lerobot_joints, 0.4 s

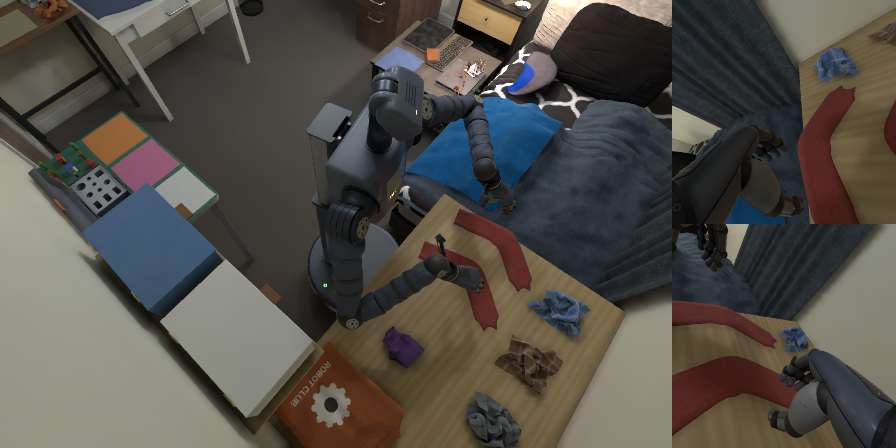R joints 18 33 -39 129 19 -75 28, 459 -92 103, 15 7 -99, 89 43 16, 39, tips 15 20 124, 21 75 126, 4 74 126, -12 75 122, -28 77 109. L joints 42 55 -59 131 28 -91 76, 457 216 122, 0 0 -100, -98 -21 0, 64, tips 15 -6 125, 21 -86 126, 4 -84 125, -13 -85 122, -28 -84 110. Torso joints 720. Base. Camera 280 -610 1310, -24 37 -90, 87 49 -3
{"right_j1.pos": 18.4, "right_j2.pos": 32.7, "right_j3.pos": -38.6, "right_j4.pos": 128.5, "right_j5.pos": 19.2, "right_j6.pos": -75.2, "right_j7.pos": 28.3, "right_grip.pos": 41, "right_thumb_x.pos": 14.9, "right_thumb_y.pos": 19.9, "right_thumb_z.pos": 124.3, "right_index_x.pos": 20.8, "right_index_y.pos": 74.8, "right_index_z.pos": 125.5, "right_middle_x.pos": 4.1, "right_middle_y.pos": 74.0, "right_middle_z.pos": 125.7, "right_ring_x.pos": -12.3, "right_ring_y.pos": 75.4, "right_ring_z.pos": 121.6, "right_little_x.pos": -28.0, "right_little_y.pos": 77.0, "right_little_z.pos": 109.2, "left_j1.pos": 42.4, "left_j2.pos": 54.9, "left_j3.pos": -58.7, "left_j4.pos": 131.3, "left_j5.pos": 28.2, "left_j6.pos": -90.6, "left_j7.pos": 76.0, "left_grip.pos": 66, "left_thumb_x.pos": 14.8, "left_thumb_y.pos": -6.2, "left_thumb_z.pos": 124.8, "left_index_x.pos": 21.1, "left_index_y.pos": -85.9, "left_index_z.pos": 125.8, "left_middle_x.pos": 4.1, "left_middle_y.pos": -84.0, "left_middle_z.pos": 125.5, "left_ring_x.pos": -12.5, "left_ring_y.pos": -85.4, "left_ring_z.pos": 121.9, "left_little_x.pos": -27.7, "left_little_y.pos": -83.7, "left_little_z.pos": 109.5, "t1.pos": 720.4, "forward.pos": 0.0, "left.pos": 0.0, "turn_left.pos": 0.0}

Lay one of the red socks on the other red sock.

{"right_j1.pos": 20.6, "right_j2.pos": 32.6, "right_j3.pos": -38.5, "right_j4.pos": 125.9, "right_j5.pos": 22.3, "right_j6.pos": -74.9, "right_j7.pos": 26.2, "right_grip.pos": 30, "right_thumb_x.pos": 15.0, "right_thumb_y.pos": 25.1, "right_thumb_z.pos": 123.7, "right_index_x.pos": 20.8, "right_index_y.pos": 70.4, "right_index_z.pos": 124.9, "right_middle_x.pos": 4.1, "right_middle_y.pos": 71.2, "right_middle_z.pos": 125.0, "right_ring_x.pos": -12.3, "right_ring_y.pos": 73.1, "right_ring_z.pos": 121.7, "right_little_x.pos": -28.0, "right_little_y.pos": 74.8, "right_little_z.pos": 109.3, "left_j1.pos": 42.1, "left_j2.pos": 56.0, "left_j3.pos": -59.9, "left_j4.pos": 133.6, "left_j5.pos": 29.4, "left_j6.pos": -84.6, "left_j7.pos": 68.5, "left_grip.pos": 42, "left_thumb_x.pos": 14.8, "left_thumb_y.pos": -17.7, "left_thumb_z.pos": 124.8, "left_index_x.pos": 21.1, "left_index_y.pos": -72.8, "left_index_z.pos": 125.9, "left_middle_x.pos": 4.1, "left_middle_y.pos": -74.7, "left_middle_z.pos": 125.5, "left_ring_x.pos": -12.5, "left_ring_y.pos": -74.6, "left_ring_z.pos": 122.0, "left_little_x.pos": -27.8, "left_little_y.pos": -74.7, "left_little_z.pos": 109.5, "t1.pos": 720.4, "forward.pos": 0.0, "left.pos": 0.0, "turn_left.pos": 0.0}
